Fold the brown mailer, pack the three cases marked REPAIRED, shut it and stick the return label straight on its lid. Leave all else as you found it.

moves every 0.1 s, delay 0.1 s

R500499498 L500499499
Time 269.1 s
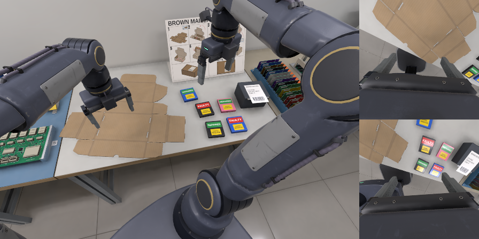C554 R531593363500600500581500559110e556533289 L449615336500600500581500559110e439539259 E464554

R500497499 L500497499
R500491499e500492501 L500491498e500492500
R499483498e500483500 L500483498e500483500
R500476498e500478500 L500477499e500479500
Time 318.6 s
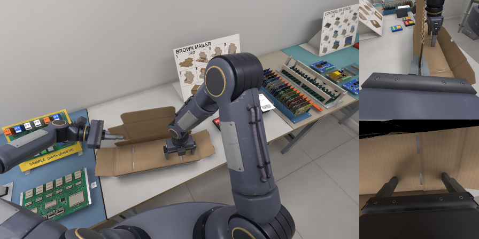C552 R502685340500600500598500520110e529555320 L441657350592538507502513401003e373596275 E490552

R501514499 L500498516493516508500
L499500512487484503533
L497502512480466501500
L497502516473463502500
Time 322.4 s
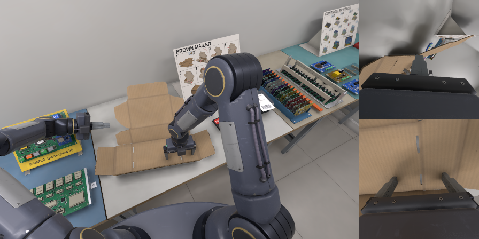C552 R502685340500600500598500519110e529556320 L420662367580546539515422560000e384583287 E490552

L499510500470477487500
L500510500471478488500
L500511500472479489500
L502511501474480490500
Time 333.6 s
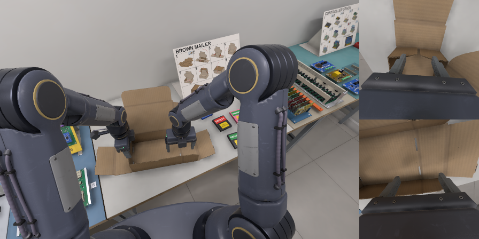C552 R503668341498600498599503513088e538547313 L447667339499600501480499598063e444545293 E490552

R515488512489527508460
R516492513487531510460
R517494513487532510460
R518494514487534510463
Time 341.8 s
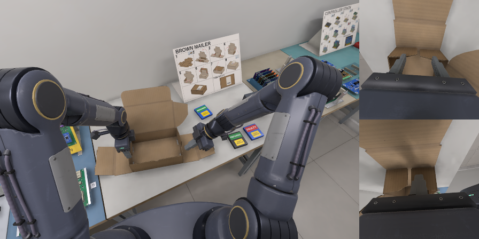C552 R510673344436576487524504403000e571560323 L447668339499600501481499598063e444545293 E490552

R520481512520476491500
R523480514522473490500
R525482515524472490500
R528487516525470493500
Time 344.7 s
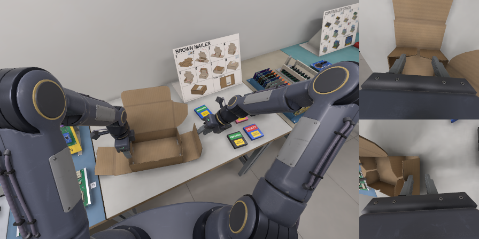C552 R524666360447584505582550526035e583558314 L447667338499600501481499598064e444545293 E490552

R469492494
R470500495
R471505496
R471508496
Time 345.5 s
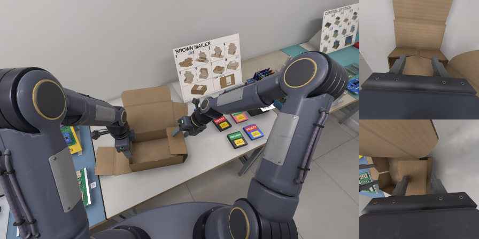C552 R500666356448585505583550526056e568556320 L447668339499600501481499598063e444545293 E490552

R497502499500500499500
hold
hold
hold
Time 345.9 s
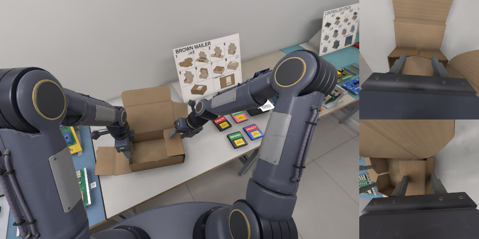C552 R497668355449586505584548525056e565556321 L447668339499600501481499598063e444545293 E490552

R498506499502502490497
R496510498504503481500
R495511497504503478500
R498513498504504479500 L499513497
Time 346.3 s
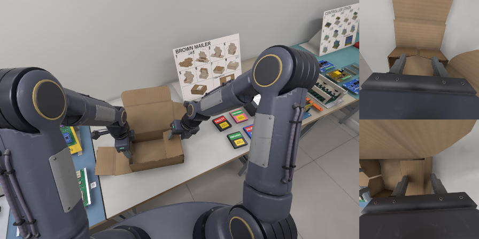C552 R497670355465593509591532524053e553552320 L447668339499600501481499598063e444545293 E490552

R501513500504504481497
R503512501504503483500
R506511501503502487497
R508510502503501491500
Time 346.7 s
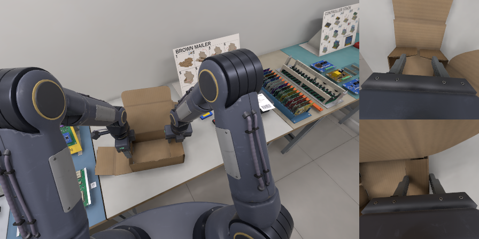C552 R497676355490598516598506521047e525550312 L447668339500600501481499598063e444545293 E490552

R508508502511501497497
R504506503519501502500
R503504503523500504497
R503504503522500504500
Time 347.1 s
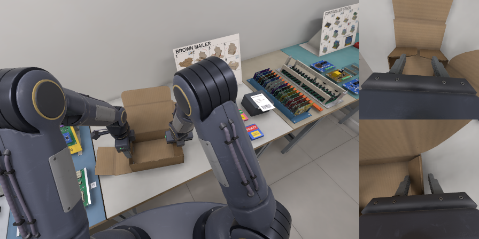C552 R499678356493593535598500520043e513551307 L447668339500600501481499598063e444545293 E490552

R503503502514500502497
R502504501
R502505501500500499497
R502507501
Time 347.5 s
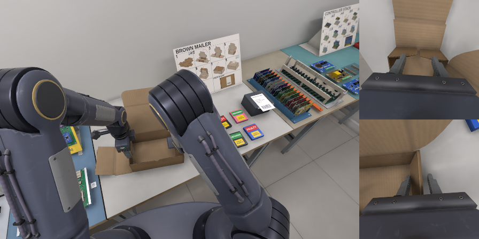C552 R500679357489585551598500520038e503555302 L448668339500600501481499598063e444545293 E490552

R502509500500500499497
R502510500
R502512500500500500497
R502514500
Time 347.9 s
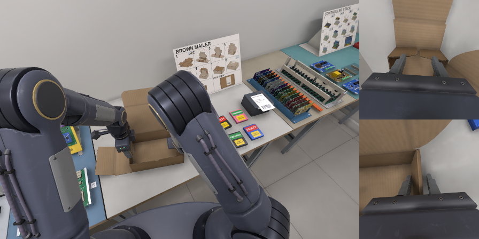C552 R500681357490586550598500520033e502556303 L448668339500600501481499598063e444545293 E490552

R502516500501500500497
R502518501
R503518501502500500497
R503518502 L499511497
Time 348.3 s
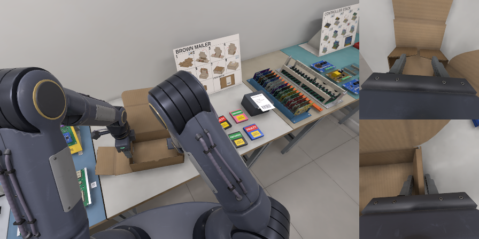C552 R500682357490587548598500520028e502557305 L448668339500600502481499598063e444545294 E490552

R503518502503500501497 L495499497500503499500
R503518502 L490486496501508497497
R503518502504500500497 L482483496505516494497
L476488496509524492500
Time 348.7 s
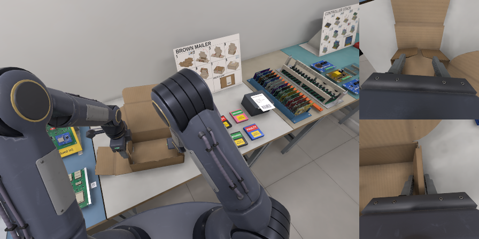C552 R500682356489587547598501520025e504557305 L445664338504600503489497599066e440544290 E490552

R504511503 L470493496511529490500
R504504503 L468494496511530489497
R503497503 L466495495512532490497
R502493501502500500507 L466498494513534492497
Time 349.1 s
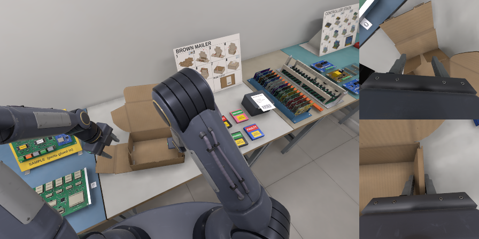C552 R501681356490587548598500520024e504556304 L432661335522597514530480593063e419543278 E490552

R501492497492500499500 L465503494515534494500
R502492493482500496500 L464508494516534497497
R502492493476500495500 L464514496517532500497
R502492493476500496500 L465517497518531501500
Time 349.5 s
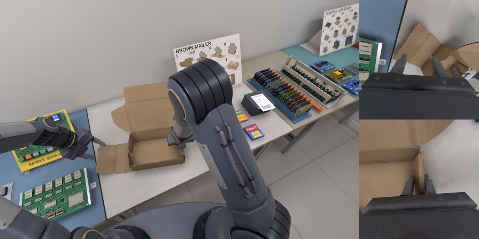C552 R501678354494595532598500520029e511552305 L416663333537591519568459561060e401550269 E490552

R502494495485500498497 L468517498517529502497
R501497497495500499500 L474517498515526502500e470528491
L485522501512520502497
R501501500500500500496 L497526504508512501500
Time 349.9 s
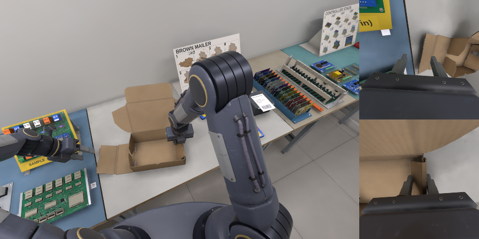C552 R501677353498599513598500520029e521551310 L403671332545586524585451518054e387562265 E490552

R501501500 L503518503504506501497
R501500500500500501503
L501500499500500500497
hold
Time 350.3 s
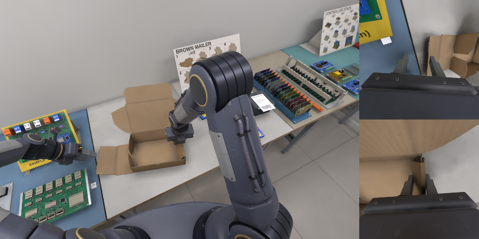C552 R501677353497599513598500519028e521551310 L403677334546585525587451508048e382569266 E490552

R501500499 L501500500500500500497
R501500499501500500497
L501499499500500501497
R501500499500499500509
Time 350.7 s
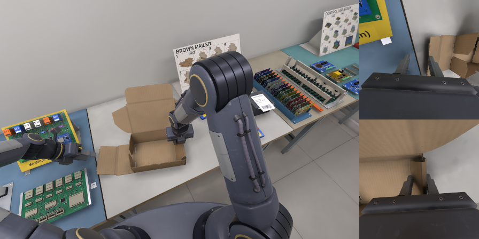C552 R501677353497599514598500519031e521551310 L403677334546585525586450508042e382569266 E490552

L501499499500500500497
R501500499500500500500
L501500500500499500497
hold
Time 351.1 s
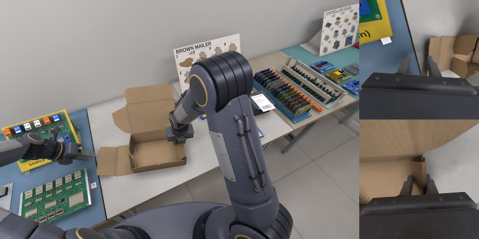C552 R501677353497599514598500520030e521551310 L403677334546585525587451508036e382569266 E490552

L501499499500500500497
hold
L501499499500500500497
hold
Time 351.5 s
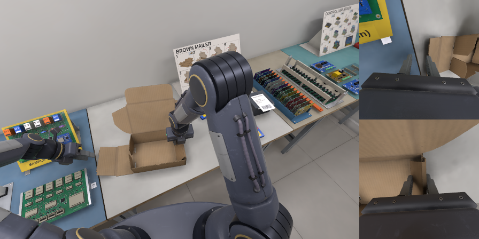C552 R501677353497599514598500520030e521551310 L403677334546585525586451509030e382569266 E490552

R502499499 L501499499500500500497
R503499499
L501499499500500500497
hold
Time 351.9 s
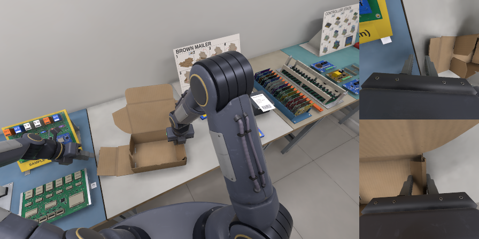C552 R502677353497599514598500520030e521550310 L403677334546585525586450509024e382569266 E490552

L501499499500500500497
hold
L501499499500500501497
hold
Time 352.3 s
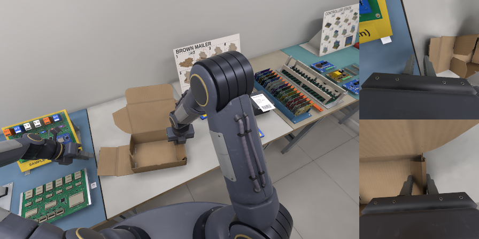C552 R502677353497599514598500520030e521550310 L403677333546585525586450509018e382569266 E490552

L501499500500500500497
hold
L501500499500500500497
hold
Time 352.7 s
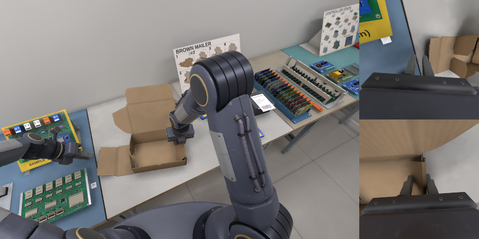C552 R502677353497599514598500520030e521550310 L403677334546585524586451509012e382569266 E490552

L501499499500500500497
hold
L501499500501500500497
hold
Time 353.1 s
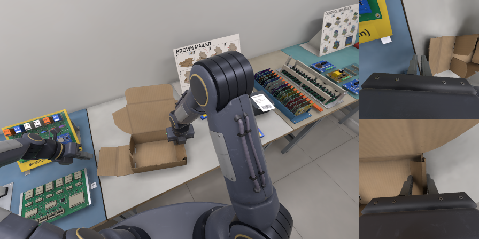C552 R502677353497599514598500520030e521550310 L403677334546585524586451509002e382569266 E490552

R501500499501500500496 L501499499
R502501500506500501500
R503502501511501502500
R504502501513501502500
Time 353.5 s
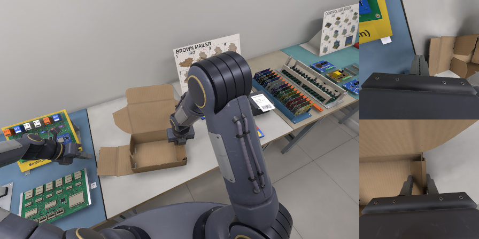C552 R502677353496598519598500520029e520550309 L403677333546585525586450509001e382569266 E490552

R504503501513501502496
R504503501513501502500
R504503501513501502496
R504503501514501502500
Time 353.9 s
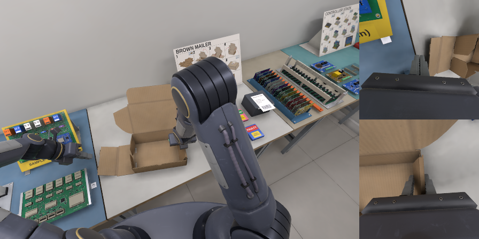C552 R503678354493592538598500518022e513551305 L403677334546585525586450509001e382569266 E490552

R504503500512500502496
R504503500507500501500
R503503500502500499496
hold
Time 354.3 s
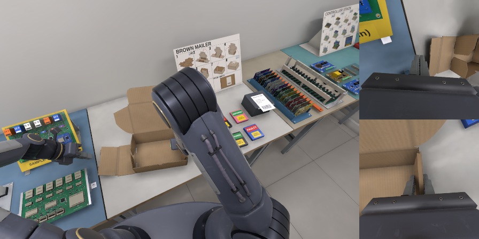C552 R504679354490585551598501518018e505554302 L403677334546585525586450509001e382569266 E490552

R501503499499500499496
hold
R501503499
hold
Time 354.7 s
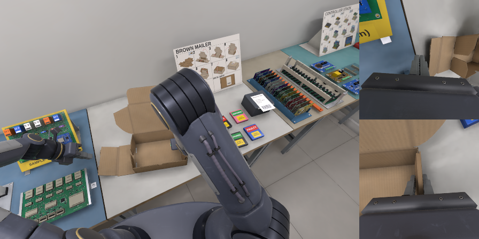C552 R504679354491586551598500518016e504554301 L403677334546585525586450509001e382569266 E490552

R501503499500500500496
hold
R500502499499500500496
hold
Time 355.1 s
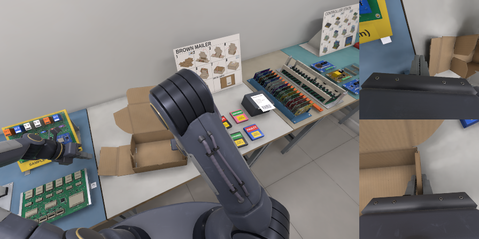C552 R505679354491585551598500517011e504555301 L403677334546585525586450509001e382569266 E490552

R500501499499499500497
hold
R500501500500500500500
hold
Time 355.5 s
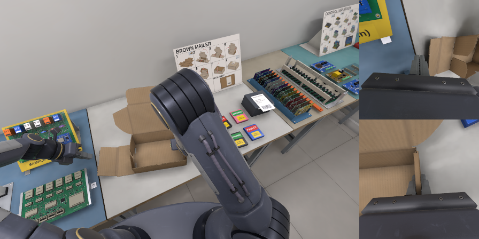C552 R504679354491586551598500518009e504554302 L403677334546585525586450509001e382569266 E490552

R500501499500500500497
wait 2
R501504499
R501508498
R501512498
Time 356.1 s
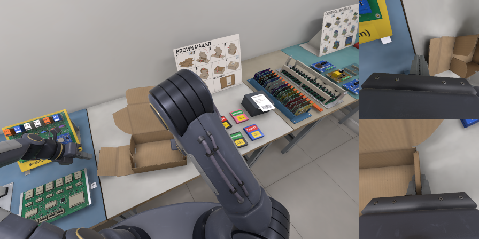C552 R504680354491586551598500518009e503555302 L403677334546585525586450509001e382569266 E490552

R501515497499500500506
R501518497
R501520498
R501522498
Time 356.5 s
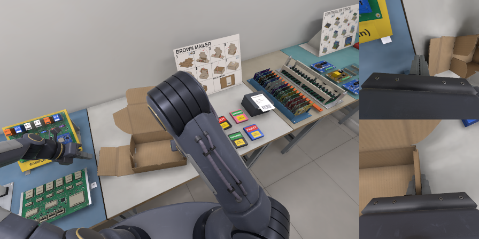C552 R504681355491585552598500518009e502556303 L403677334546585525586450509001e382569267 E490552

R501523499e487521510
R501523500
R501523501
R501500501500500500500 L501500501
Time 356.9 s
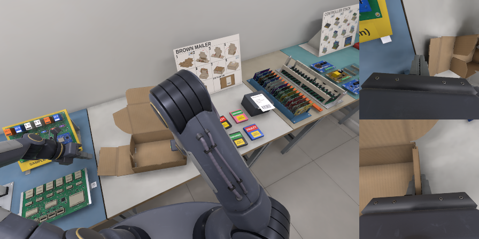C552 R504683354492587548598500518009e503557305 L403677334546585525586450509001e382569267 E490552

hold
hold
hold
hold
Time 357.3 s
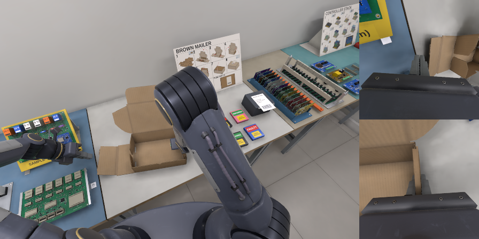C552 R505682354492589545598500518009e506555304 L403677334546585525586450509001e382569266 E490552

hold
R501501500
R501500500
R501500500503500501508
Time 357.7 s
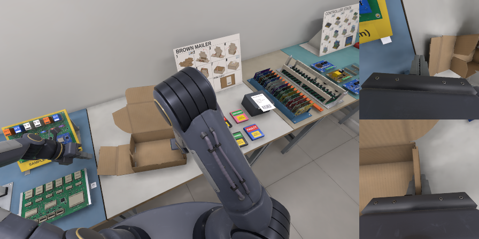C552 R504682354492588546598500518009e505555304 L403677334546585525586450509001e382569266 E490552

R501504502505500501500
R501508503507500501500
R501513503
R501517502
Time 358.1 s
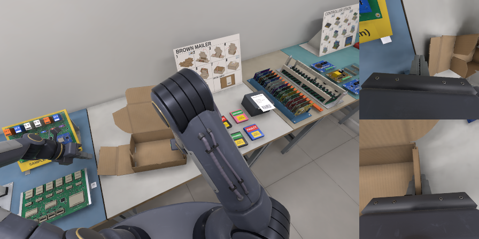C552 R504682355492587548598500518009e504556304 L403677334546585525586450509001e382569266 E490552

R502521501
R502525501
hold
R501500501500500500500
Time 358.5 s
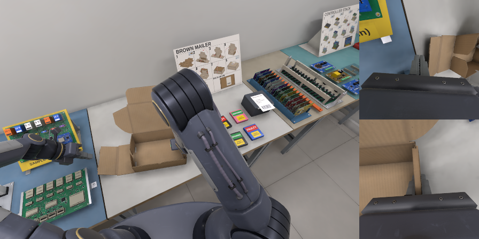C552 R504683355492588547598500518010e504557306 L403677334546585525586450509001e382569267 E490552

hold
hold
R501503499
hold
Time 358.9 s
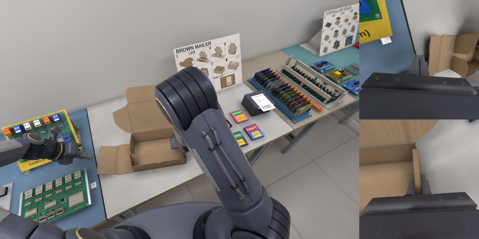C552 R504682355492589546598500518009e506555304 L403677334546585525586450509001e382569266 E490552

R501502499
R501501500
R501500500502500500511
R501499501505500501500
R501496502508500502500
R501496502
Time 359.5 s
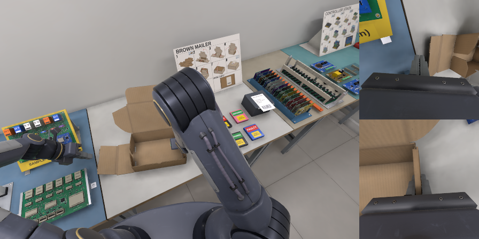C552 R504681355491587549598500518017e505555304 L403677334546585525586450509001e382569266 E490552

R501497500503500500500
R501497500
R501497499
R501498499501501500497
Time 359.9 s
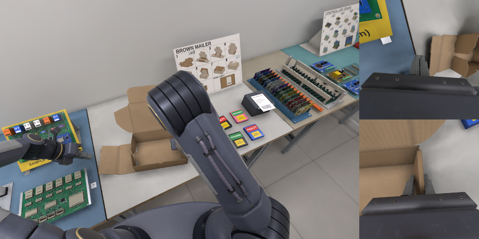C552 R504680355491585552598500518021e503556302 L403677334546585525586450509001e382569266 E490552

R501499500500501500509
R501499500500500500500
hold
hold
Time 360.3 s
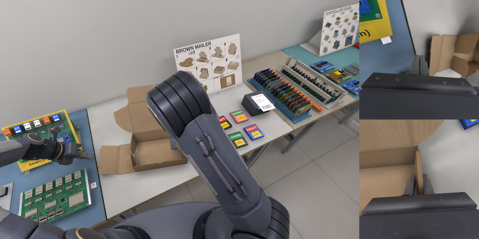C552 R504680355491585552598500518019e502555301 L403677334546585525586450509001e382569266 E490552

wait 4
R502500499
hold
hold
R501500499500500500497
hold
hold
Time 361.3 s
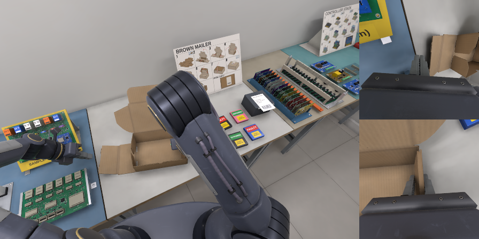C552 R504680355491585552598500518020e502556301 L403677334546585525586450509001e382569266 E490552

R501499499500500500497
R501499499500500500497
R501499500500500500497
R501499500500500500497
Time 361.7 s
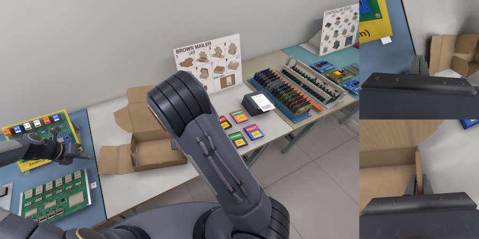C552 R504680355491585552598500518014e502555301 L403677334546585525586450509001e382569266 E490552

R501500499500500500497
R501500499500500500497
hold
R501499499500500501497
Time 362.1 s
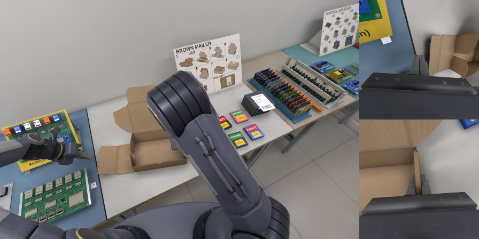C552 R504680355491585552598500518010e502556301 L403677334546585525586450509001e382569266 E490552

hold
hold
hold
R501503499500500500500
